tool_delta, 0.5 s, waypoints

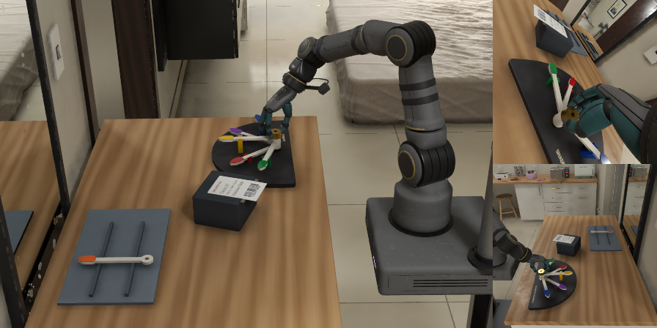R 50 945 1779, -1 100 0, -92 -1 -40, 21, tips 13 27 103, 21 60 106, 4 61 106. Base. Camera 1852, -2 50 86, 100 3 0

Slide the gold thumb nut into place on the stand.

R499470500501500500485t502518493i497482495m500482494 B500500500
